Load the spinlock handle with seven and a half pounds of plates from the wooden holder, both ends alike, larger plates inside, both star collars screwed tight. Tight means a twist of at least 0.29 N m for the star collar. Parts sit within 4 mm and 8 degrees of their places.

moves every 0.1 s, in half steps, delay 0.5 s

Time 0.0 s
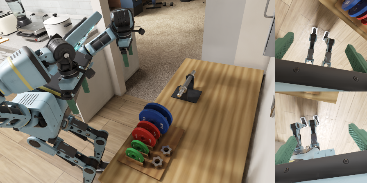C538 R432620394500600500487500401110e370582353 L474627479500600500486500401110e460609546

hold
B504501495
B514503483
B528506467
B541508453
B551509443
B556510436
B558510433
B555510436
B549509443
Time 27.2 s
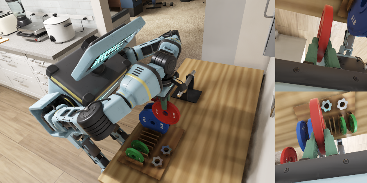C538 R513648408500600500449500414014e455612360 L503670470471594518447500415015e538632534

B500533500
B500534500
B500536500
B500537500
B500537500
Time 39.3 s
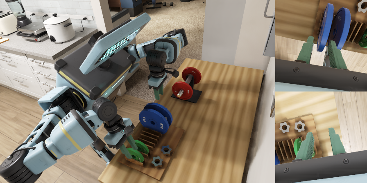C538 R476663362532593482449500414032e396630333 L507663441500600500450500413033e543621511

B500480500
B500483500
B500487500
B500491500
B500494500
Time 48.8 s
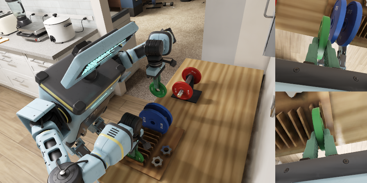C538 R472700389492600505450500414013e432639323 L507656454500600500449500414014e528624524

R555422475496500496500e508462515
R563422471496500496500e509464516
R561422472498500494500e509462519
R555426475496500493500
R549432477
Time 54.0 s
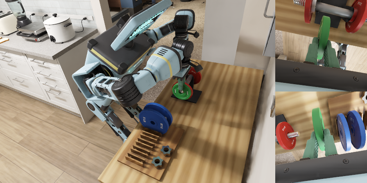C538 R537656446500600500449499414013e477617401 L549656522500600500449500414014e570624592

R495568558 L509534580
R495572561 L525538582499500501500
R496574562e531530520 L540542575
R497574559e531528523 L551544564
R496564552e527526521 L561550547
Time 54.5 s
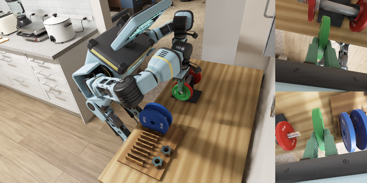C538 R537661451500600500449500414013e479620401 L548659527500600500449500414014e569627598

R496550541e522522518 L568556528503500500500
R497530527501498499500e513512512 L568558501
R499512514 L565556477501500499500
R498502504500500500500 L552548465
L533536462501500499500
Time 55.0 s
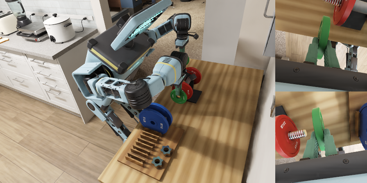C538 R536682467500600500449500414013e487628407 L556671548500600498449498414014e556638623

L520520471
L509508484
L503500492
L500498497
hold
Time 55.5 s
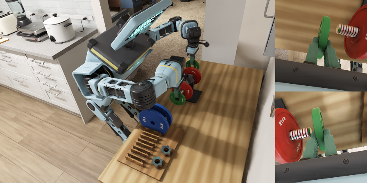C538 R536691474500600500450500414013e491632410 L574687547499600499449499414014e557643622

hold
R501496504 L497494497500498500500
R504498507 L495494491
R508498515501500499500 L492494485
R512496519 L490496480e511492485
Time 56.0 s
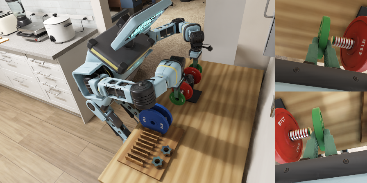C538 R535691474500600500450500414013e491632410 L577691543500600500449500414014e560644618

R513496523 L486496475
R515496526 L483496472
R514496528 L483496472
R513496526 L485498474
R510498518 L488498481
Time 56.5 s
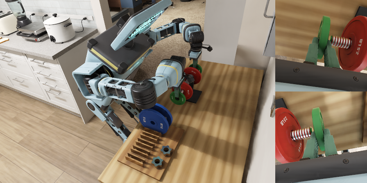C538 R536691476500600501450501414013e492632411 L576691541500600500450500414014e561644617

R506498510 L492496488
hold
hold
hold
R499500499499500499515 L501500501500498500514
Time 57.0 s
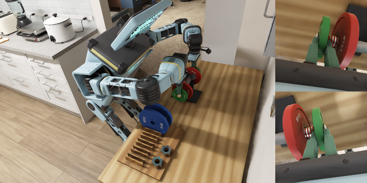C538 R541691483500600501449501414013e497633418 L572691534500600500450500414014e565644611

R499500499499500499508 L501500501500498500508
hold
R500500503 L499498501
R500490500 L499490501
R500476500 L500476500
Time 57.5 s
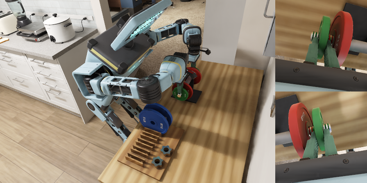C538 R541691484500600501449501414013e498633419 L571691532500600500450500414014e566644609

R500456500 L501456499
R497440497 L500440494
R493434480499502496500 L501436480499492499500e511470477
R484442458498504491540e485476486 L504444459499482499540e517468458
R470464430498506489540e447476437 L503474428499478499540
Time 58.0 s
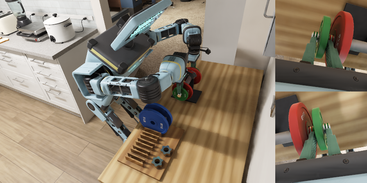C538 R541690484501600500450501414021e498632419 L571690533500600500450500413022e566643610

R459486408499504487535e428482419 L503504404499476499540
R456496400498504489500e421496417 L498520392499474499540
R456502400498504491500e418508423 L494528393499474499540
R456498403498504491500e409506428 L491530396499474499529
R456498403496504490500 L488530396499474499500
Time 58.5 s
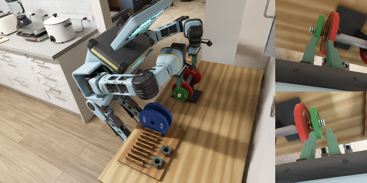C538 R539675480504600499448501414028e494625416 L571675528501600499456499410022e568637604

R455496401496504490500 L485530396499474501500
R455494401496506490500 L483530397499472501500
R456494403496506490500 L483532397500470500500
R456492403496504490500e393516470 L483532400500470500500
R455492401496504490500e389516478 L484532404499468501500
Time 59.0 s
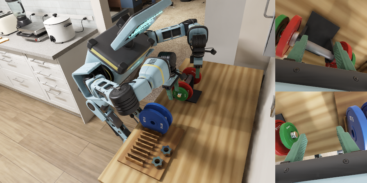C538 R528673453515599497445506417063e471624394 L570680500502600499479499402062e575635577

R456494403496506490500e389524484 L485530411500470503500
R459496405495506488500e397528493 L488522433500480500500
R463496413495504488500e409526500 L494514457499490499500
R471496437498504491500e430520503 L500506482
R481498461e459508505 L502502496
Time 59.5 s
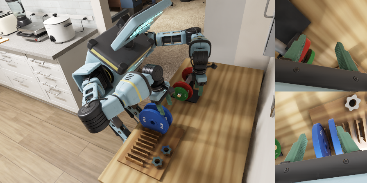C538 R515672425525596493442509419063e441629381 L565688471501600500507500400063e573639548

R491500481e483504502
hold
hold
hold
hold
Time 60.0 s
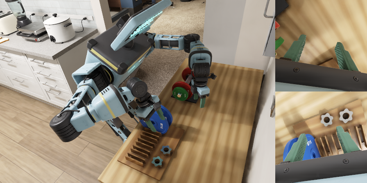C538 R505670401535593489440513421063e415636380 L562693456500600500523500403063e567641533

B501496496
B503489489
L497500497 B506481481
B508475475
B509471470
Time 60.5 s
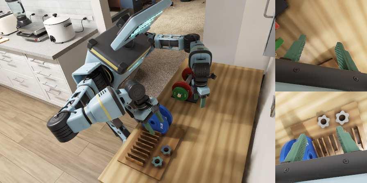C538 R503670399535593488440513421063e413636380 L563693456500600500523500403063e567641533

B509469468
B509469468
B508470469
B507474473
B506480479
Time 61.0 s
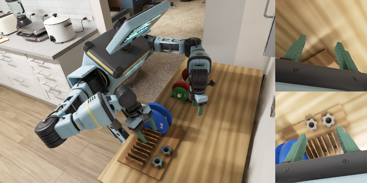C538 R493670386534593486435513425063e403636374 L555693439500600500517500401063e565641519

B504487486
R503498503 B502494494
hold
hold
hold
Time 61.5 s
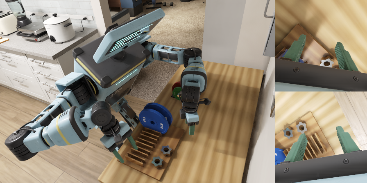C538 R471670365533593482427513433063e380636364 L539693410500600500505500400063e559641488

hold
hold
hold
hold
L489506497
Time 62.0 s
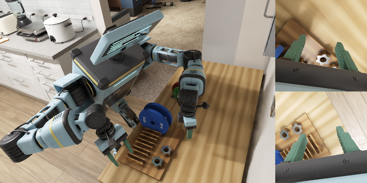C538 R468670363532593481425513435063e375636362 L537693407500600500504500400063e557641481

L474514491
L453528486
L436538482
L425544479
L421544477
L429540480
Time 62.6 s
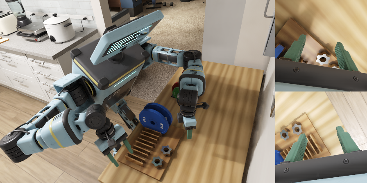C538 R468670363532593481425513435063e375636362 L536694406500600500504500400063e557641481

L446532484
L468524491
L486516496
hold
L500502500
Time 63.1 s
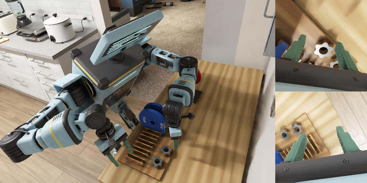C538 R468670363532593481425513435063e375636362 L518704402500600500504500400063e549647472

hold
hold
L499506496
L496512493
L496520493501500501500
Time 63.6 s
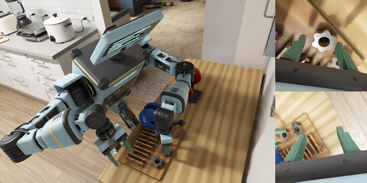C538 R468670363532593481425513435063e375636362 L510710399500600500504500400063e545650468

L498528494
L499526496
L499518499
L500508500
hold
L500500500500500500460
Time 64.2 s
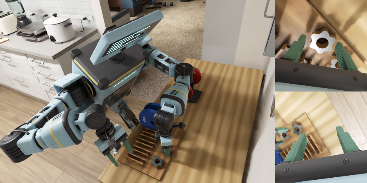C538 R468670362532593481425513435063e375636362 L510713398500600500504501400063e543652468

L500500500500500500460
L500500500500500500460
L500500500500500500490
L500498500500500500490
L500490500500500500490
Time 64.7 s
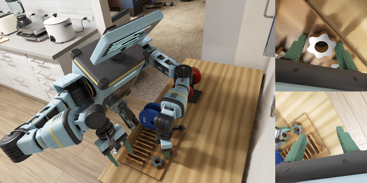C538 R468670363532593481425513435063e375636362 L510717398500600500504500400062e542654467

L500480500
L500466500
L500458500
L500462500
L500474500
L500488500
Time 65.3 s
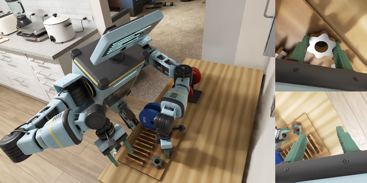C538 R468670362532593481425513435063e375636362 L510716398500600501504501400049e542654467

L500496500
hold
hold
L500484500500496503500
L501466501498490507500
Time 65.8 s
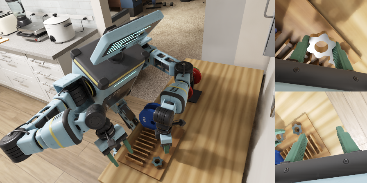C538 R468670363532593481425513435063e375636362 L510707398500600500504500400049e543649467

L504444510496484514500
L506426519496478520500
L512416529494474524500
L519414539494474527500
L525414552494474527500
L529418563494474527500
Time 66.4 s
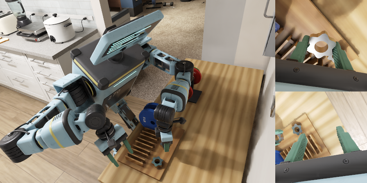C538 R468670362532593481425513435063e375636362 L510703398497600500507500400049e544647468

L534426569494476527500e554488588
L535434573494476527500
L538440579496476525500
L540446585496478525500
L542452586496480525500
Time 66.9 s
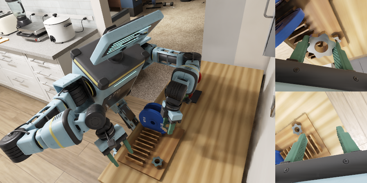C538 R468670362532593482425513435063e375636362 L514680407476597491530499405049e557642482

L542460589496480525500
L543468590496480525500
L544472595496482525500
L544476595494482527500e493516627
L544482595494482527500e481510629
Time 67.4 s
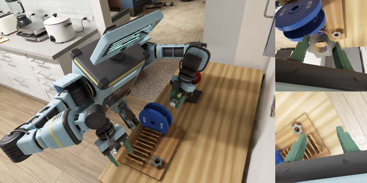C538 R468670362532593482425513435063e375636362 L524662428457588478551504414049e571642509

L545488596496482525500e470508629
L544492597496482525500
L544498597497482527500
L544502597497482527500
L545508596497482527500
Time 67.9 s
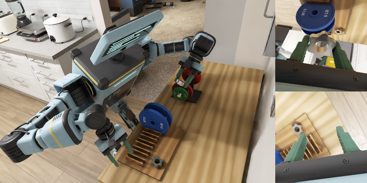C538 R468670363532593482425513435063e375636362 L536653453443574465564514425049e573647542

L544510595497480530500
L543516596497480530500
L541520595497482530500
L541524592498482531500
L542526589498480531500e457484536
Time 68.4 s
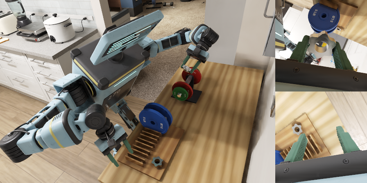C538 R468670363532593482425513435063e375636362 L549651480434557451572528436049e562647576

L538530584498480531500e464488526
L534534577498480531500
L530536570500480533500
L529536565500480533500
L526538560500480533500
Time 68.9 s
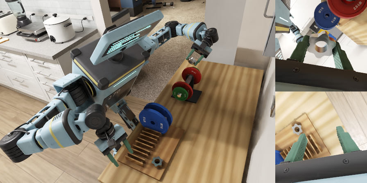C538 R468670363532593481425513435063e375636362 L561656506431535436572547449049e545639596

L524538554501480531500
L523542549500482530500
L520550547500484527500
L516570545500490516500
L509588537500496506500
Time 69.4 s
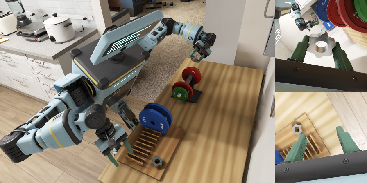C538 R468670363532593481425513435063e375636362 L571665527438514423563568462049e538636601

L497586511
L487570488
L484546482
L488522484
hold
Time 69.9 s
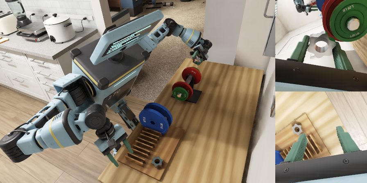C538 R468670363532593481425513435063e375636362 L578679541449500414550582471049e540639599

L499502499
L500500500
hold
hold
hold
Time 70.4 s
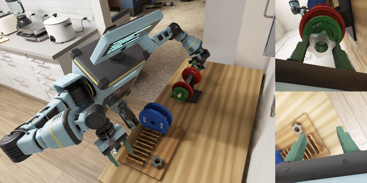C538 R468670362532593481425513435063e375636362 L576695540450499413549582471049e546645595

Re499500499 Le494508505
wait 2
Re499500499 Le494506505
hold
Re499500499 Le494508505
hold
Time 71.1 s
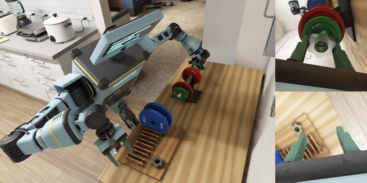C538 R468670362532593481425513435063e375636362 L575696540450500414549582471049e545645595

Re499500499 Le494510505
hold
Re499500499 Le494510505
hold
hold
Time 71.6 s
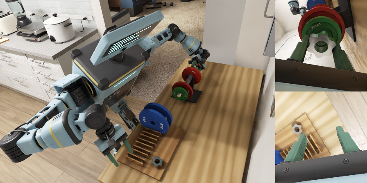C538 R468670363532593481425513435063e375636362 L575696540450500414549582471049e544647596

hold
L501500499
L502498496500502500500
L500498492
L501498489
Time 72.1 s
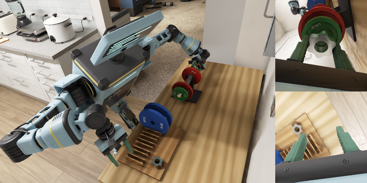C538 R468670363532593481425513435063e375636362 L575696540450499414549582471049e542649598

L497498487
L494498487
L492500488
L492500488
L495500491
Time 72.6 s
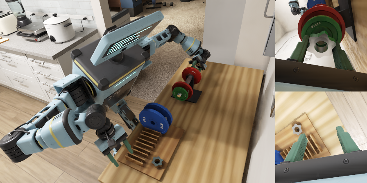C538 R468670363532593481425513435063e375636362 L576695539449500414549582470049e543649597

L498500494496500493500
L497500497477500459500
L499500499456500424500
L499500499449500409500
L500500497446500406500
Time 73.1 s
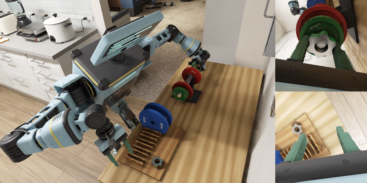C538 R468670363532593481425513435063e375636362 L574695535449500414549582470049e542649598

L500500497446502406500
L500500497446502406500
Re499500499 L500500497445502405500e493510504
L500500497449502409500
L500500497464502438500
